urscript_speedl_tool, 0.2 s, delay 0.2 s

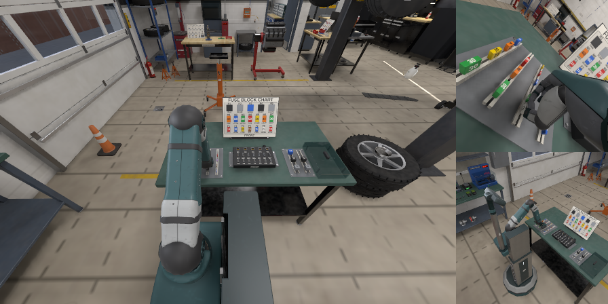R -128 798 608, 0 100 0, 2 0 100, 0, tips 17 38 106, 19 51 107, 6 43 75. Base. Head -90 47. Camera 817, 0 73 69, 100 0 0

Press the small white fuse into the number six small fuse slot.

speedl(in_tool([-0.021, 0.034, -0.127, 0.00, 0.00, 0.01]), a=5)
rq_move(254)
set_thumb([0.002, -0.008, -0.005])
set_index([0.005, -0.009, -0.006])
set_middle([0.000, 0.000, -0.011])
set_base([0.000, 0.000, 0.00])
set_head([0.00, 0.00])
